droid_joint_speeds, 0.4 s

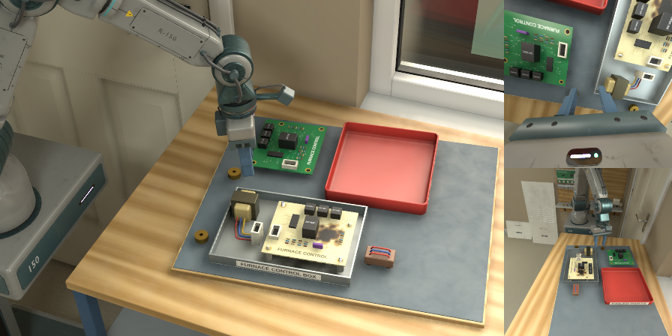R joints -19 22 7 107 -6 48 5, 508 195 86, 7 0 -100, 40 -92 3, 41. Torso joints 512. Base. Camera 1000 -872 1122, -31 68 -67, 93 37 -5

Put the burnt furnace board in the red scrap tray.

[0.19, 0.15, -0.16, -0.23, 0.00, -0.30, 0.05, 0.56, 0.000, 0.000, 0.000, 0.000]
